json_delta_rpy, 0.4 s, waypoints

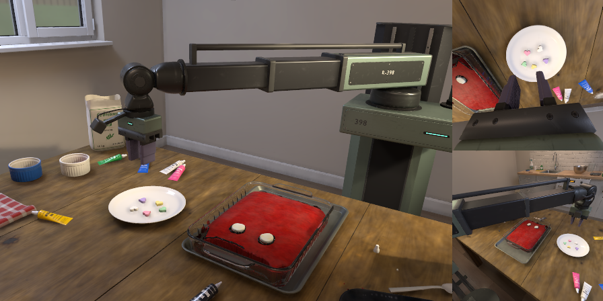R 685 -457 169, 0 0 -100, -8 -100 0, 32. Camera 1282 133 495, -80 -48 -35, -52 85 3

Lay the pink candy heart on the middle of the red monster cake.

{"arm": {"position": {"x": 0.0, "y": 0.0, "z": -107.5}}}
